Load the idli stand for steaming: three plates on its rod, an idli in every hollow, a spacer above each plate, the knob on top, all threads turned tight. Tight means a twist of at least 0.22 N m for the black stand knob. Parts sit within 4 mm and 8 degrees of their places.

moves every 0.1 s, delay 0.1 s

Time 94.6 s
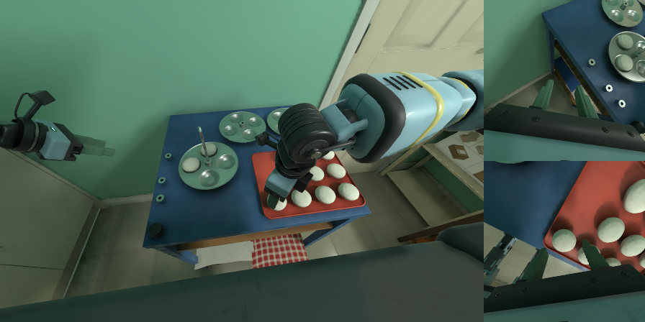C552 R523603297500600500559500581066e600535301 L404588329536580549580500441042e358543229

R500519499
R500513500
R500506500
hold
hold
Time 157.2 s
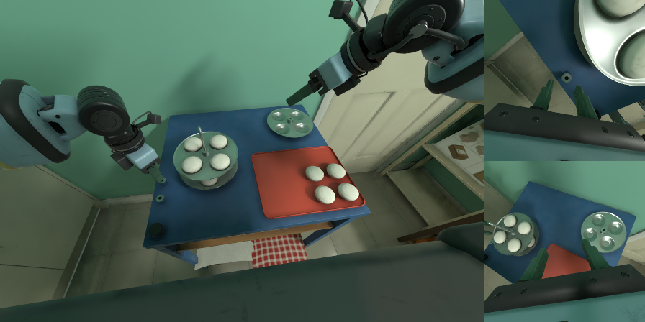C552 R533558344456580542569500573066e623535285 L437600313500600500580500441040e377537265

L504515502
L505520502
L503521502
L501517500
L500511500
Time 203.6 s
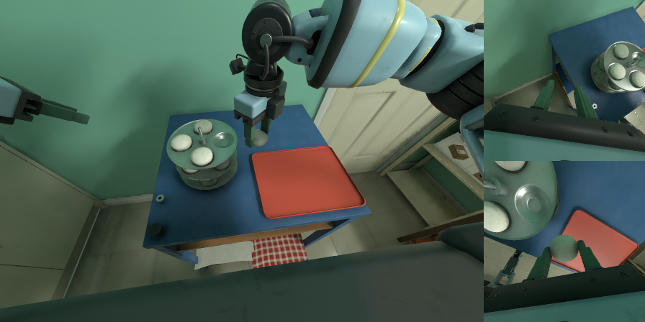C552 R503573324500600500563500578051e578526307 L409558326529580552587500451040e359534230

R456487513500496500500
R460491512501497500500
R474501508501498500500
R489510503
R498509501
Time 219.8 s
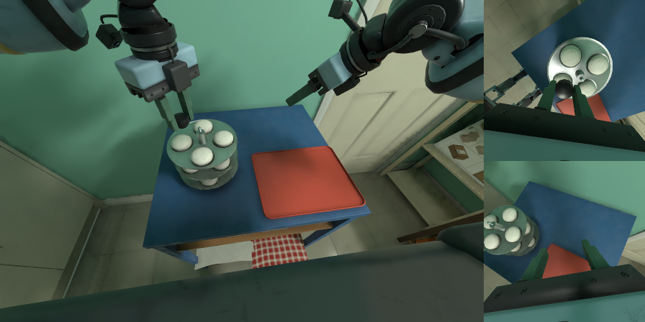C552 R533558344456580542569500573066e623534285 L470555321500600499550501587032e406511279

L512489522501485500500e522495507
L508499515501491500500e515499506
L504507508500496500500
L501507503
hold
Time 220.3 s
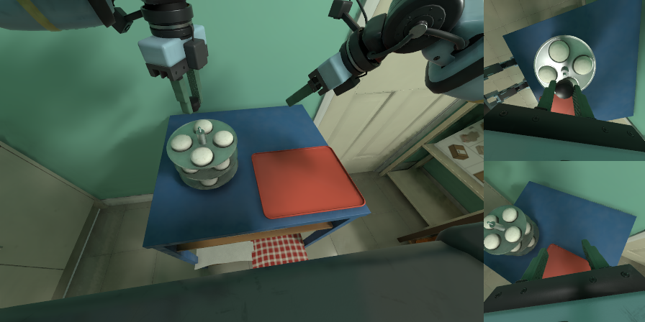C552 R533558344456580542568500573066e623534285 L473554328500600500536501593032e413510281

hold
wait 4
L500510500
L500520500
L500525500
L500523500
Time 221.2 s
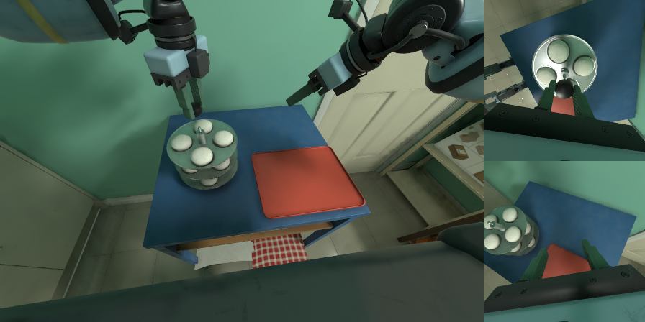C552 R533558344456579542568500573066e623534285 L474559328500600500536500593032e412514282

L500517499
L500511499
L500509500
L500508500
hold
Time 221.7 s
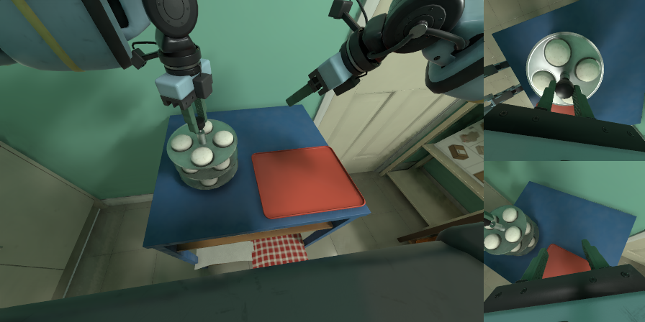C552 R533558344456579542568500573066e623534285 L474567328500600500536500593032e411517283

L500501500
hold
hold
L500503500e500497499
L500506500500504500500
L500504500500522500500
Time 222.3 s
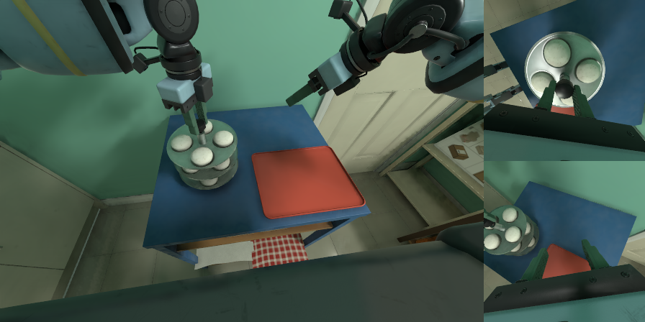C552 R533558344456579542568500573066e623534285 L474569328500600500537500593032e411517283

L500504500500542500500
L500504500500551500500
L500504500500553500500e499508502
L500504500500554500500e498507501
L501504500500554500500e498507501
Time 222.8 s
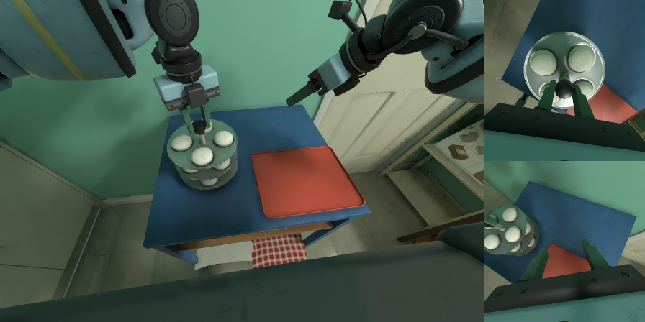C552 R533558344456580542568500573066e623534285 L473569328500600500593500537032e410521284

L501504500500553500500e500507502
L501504500499553500500e499507501
L501504500499554500500e500508502
L501504500500554499500e499508502
L501504500499554499500e500507502
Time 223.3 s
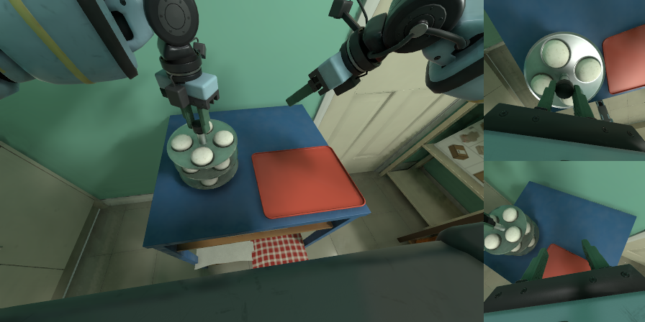C552 R533558344456579542568500573066e623534285 L473569328500600501581501441032e410524285

L502504500499554500500
L502504499499554500500
L502504499499554500500
L502504499499554500500e500507501
L502504499499554500500e502505502
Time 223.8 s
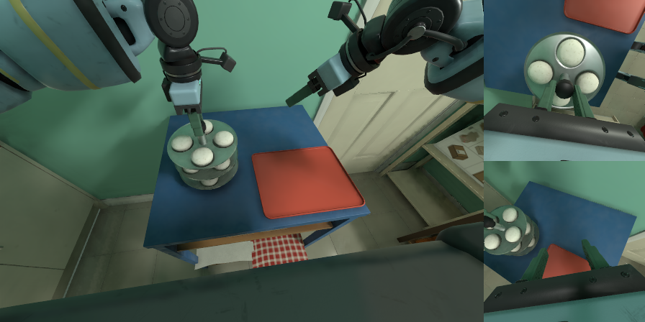C552 R533558344456580542568500573066e623535285 L473569328500600501493501400032e410527286

L502504499499553500500e502505502
L502504499499553500500e502505502
L502504498499554500500e501506502
L502504498499554500500e501506502
L502504498499554500500e501506501
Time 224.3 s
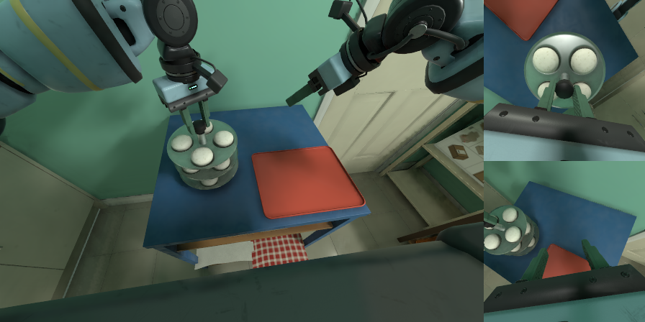C552 R533558344456580542568500573066e623534285 L473569328500600501412501452032e410529286

L502504498499554500500e502507502
L501504498499554501500e503504502
L501504498499554501500e501506501
L501504498499554501500e501506501
L501504498499550501500e502503501
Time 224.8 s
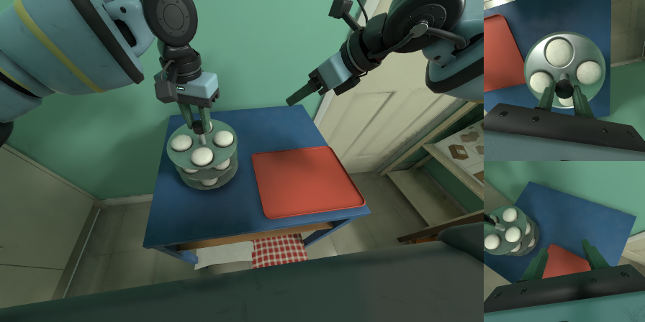C552 R533558344456580542568500573066e623534285 L473569328501600501413500549032e410531286

L501504498499531501500
L501504498499512500500
hold
hold
L501504498499500501512
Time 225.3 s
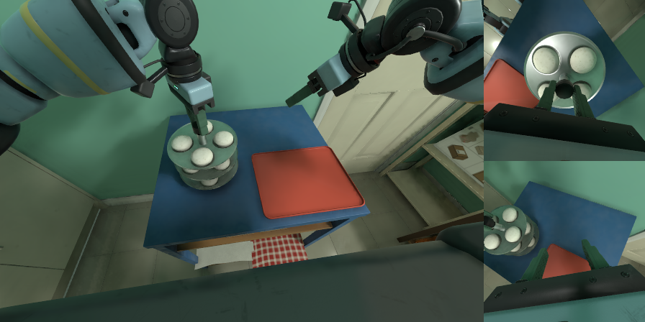C552 R532559344456580542568500573066e623534285 L473570328500600500437500577032e410532287

hold
hold
hold
R500500500 L499500500500499500500
L499498500500493500500
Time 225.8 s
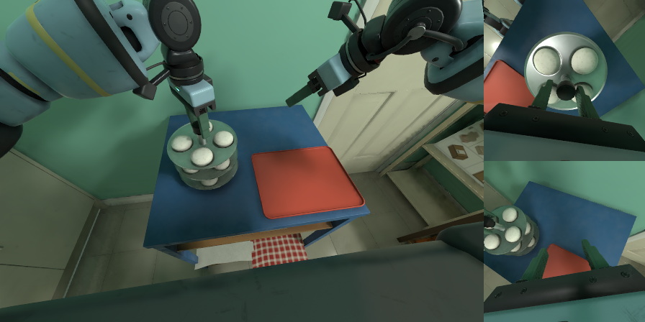C552 R533559344456579542568500573066e623534285 L474571328499600499437500577044e411532287

L500497500500483500500
L500497501501468500500
L500499501501454500500e498497499
L500500500500449500500
L500500500500448500500
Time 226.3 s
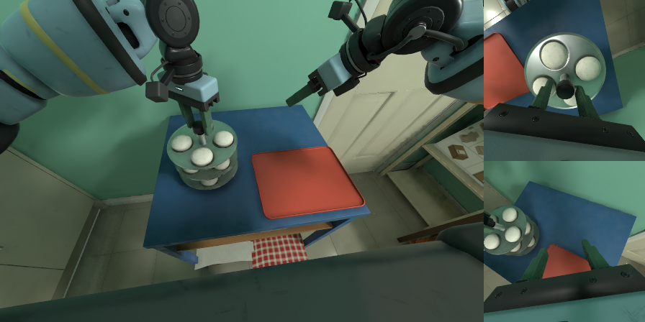C552 R533558344456580542569500573066e623534285 L473569328500600500405500531044e410530286

L501499500500447500500e499494499
L500500500500447500500
L500500500500447500500
L500501500500448500500e500496499
L500500500500448501500
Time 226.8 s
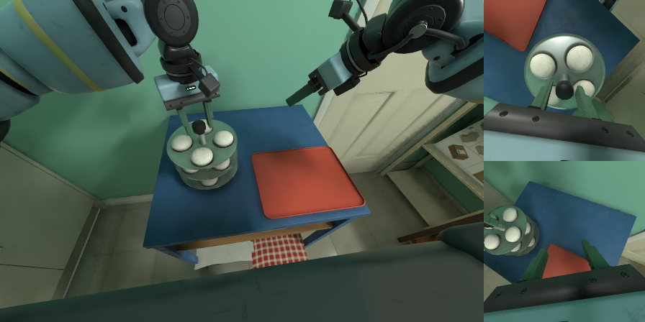C552 R533558344456580542568500573066e623534285 L474569328501600500422500437044e410529286

L500499500500447501500
L500500500500448500500e500494499
L500500500500448500500
L500500500500447500500
L500501500500447500500e500495499
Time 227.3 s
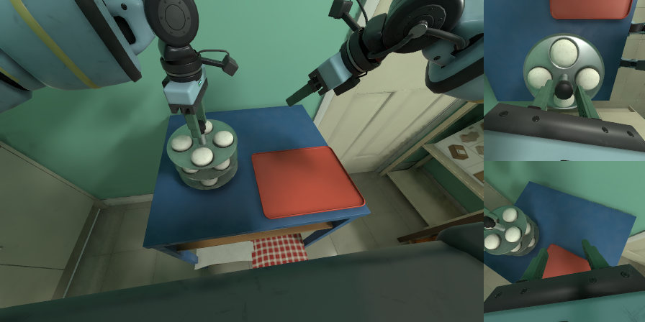C552 R533558344456579542568500573066e623534285 L474569328500600500512500401044e410527286

L500500500500448500500
L500499500500447500500
L500500500500448500500e500492498
L500500500500448500500
L500500500500447500500
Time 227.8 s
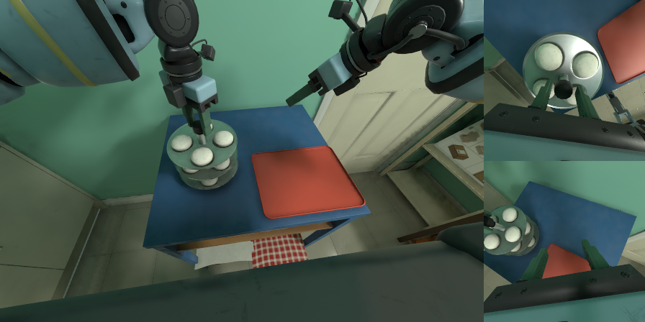C552 R533558344456579542568500573066e623534285 L474569328500600500590500457044e410523285

L500500500500447500500e501494499
L500500500500448501500
L500500500500448500500
L500500500500447500500e501492498
L499500500500447500500
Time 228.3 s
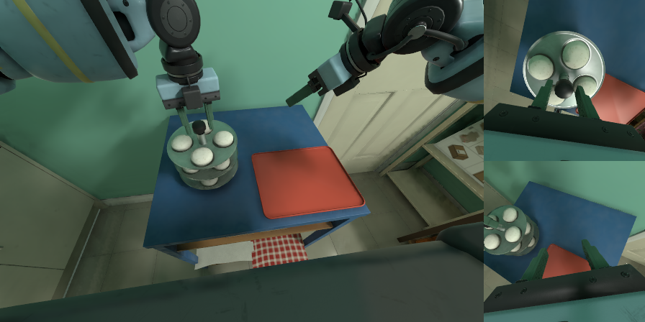C552 R533558344456579542568500573066e623534285 L474570328500600500585500552044e410520284

L500499500500447500500
L500500500500448500500e501491497
L500500500501448500500
L500500500500452500500
L500500500500470500500
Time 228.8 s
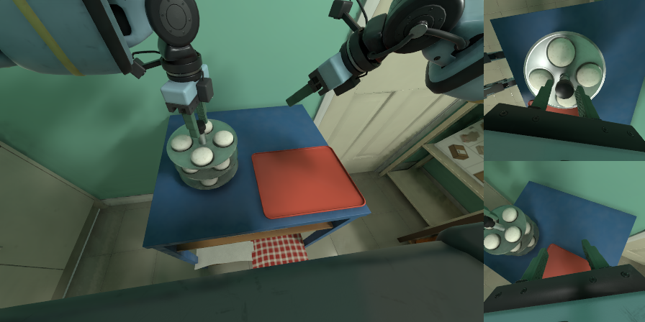C552 R533558344456580542568500573066e623534285 L474569328500600500502500600044e411515283

L500500500500489500500
hold
L500500500500500500460
L500500500500501500460
L500500500500501500465
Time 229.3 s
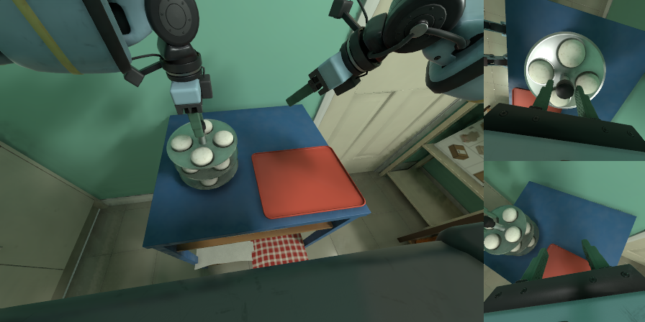C552 R533558344456579542568500573066e623534285 L473569328500600500484500599033e411515282

hold
L500500499500504500500
L500500499500522500500e499501500
L500500499500542500500
L500500499500552500500
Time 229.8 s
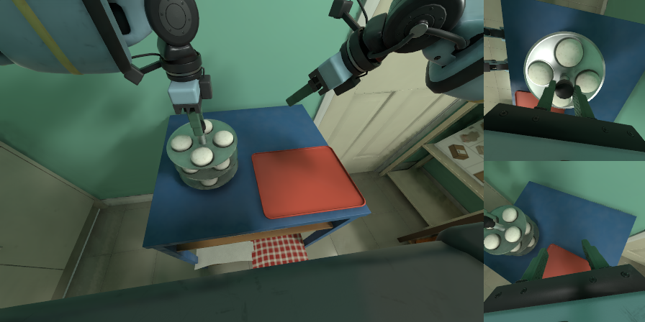C552 R533558344456579542568500573066e623534285 L473569328500600500507500600033e411516283

L500500499500554500500e498508502
L500500500500553500500
L500500500500553500500e500506502
L500500500500553500500
L501500500500553500500
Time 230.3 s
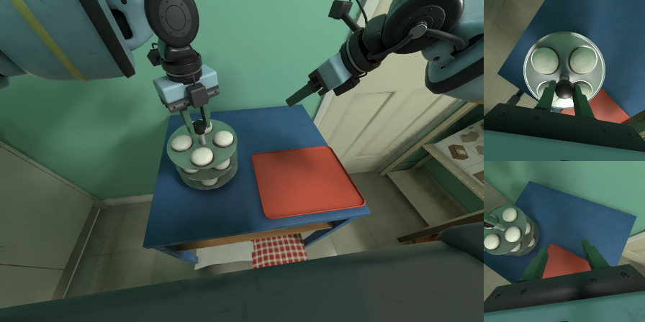C552 R533558344456580542568500573066e623534285 L473569328500600500589500547033e410520284

L501500500499553500500e501506502
L501500500499553500500
L501500500500553500500
L501500500500553500500e500504501
L501500500500553500500
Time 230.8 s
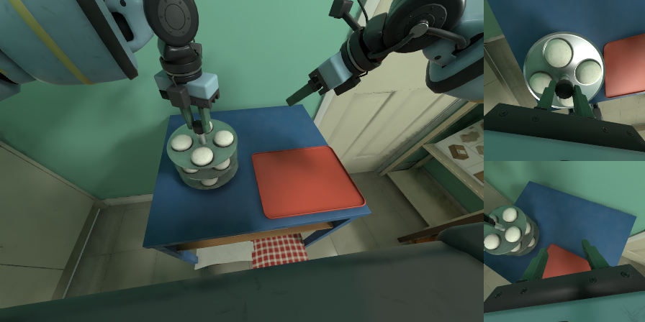C552 R533558344456580542568500573066e623534285 L473569328500600500586500450033e410524285

L501500500500554500500
L502500500499554500500e501504501
L502501499499554500500
L502501499499553500500
L502501499499553500500
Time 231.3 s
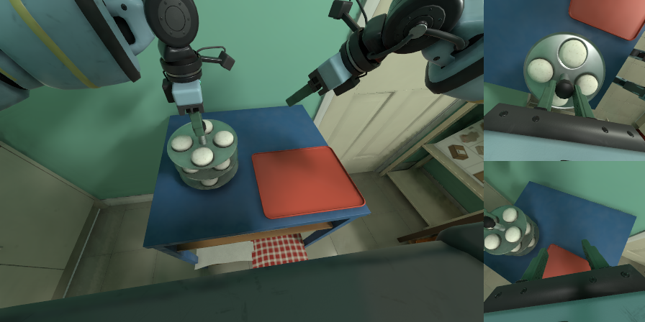C552 R533558344456579542568500573066e623534285 L473569328500600501503501400033e410527286

L502501499499554500500e501505501
L502501499499553500500
L502501499499553500500e501504501
L502501499499554500500
L502501498499554500500e501503501
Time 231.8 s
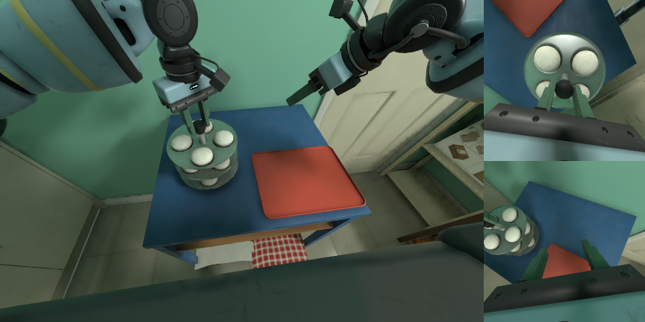C552 R533558344456579542569500573066e623534285 L473569328500600501417501445033e410530286

L501501498499553500500
L501501498499554500500
L501501498499554500500e503502502
L501501498499554501500
L501501498499550501500
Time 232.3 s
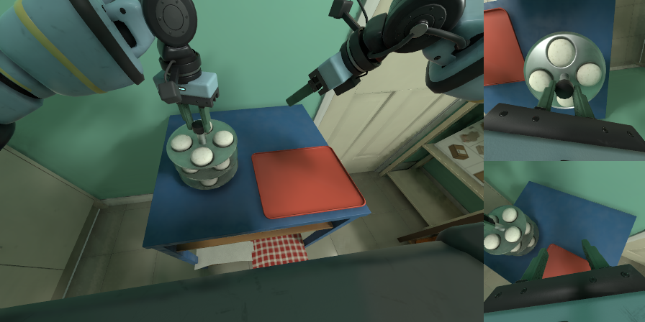C552 R533558344456580542568500573066e623534285 L473569328501600500409500542033e410531286

L501501499499531501500
hold
L501501499500502500500
hold
hold
